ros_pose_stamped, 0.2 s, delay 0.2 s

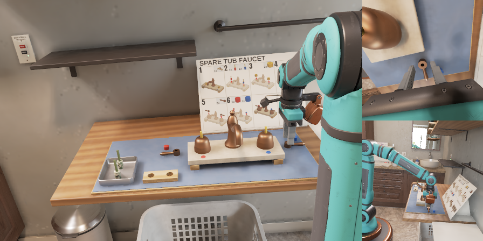R 603 -160 806, -1 0 -100, 99 -14 -1, 40. Camera -289 292 1364, 90 -8 -44, -14 -99 -9
pose: {position: {x: 0.6027, y: -0.1598, z: 0.8060}, orientation: {x: -0.756, y: -0.655, z: 0.002, w: 0.002}}
gripper: {position: 0.0403}

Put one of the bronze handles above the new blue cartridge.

pose: {position: {x: 0.6026, y: -0.1605, z: 0.7850}, orientation: {x: -0.756, y: -0.655, z: 0.002, w: 0.002}}
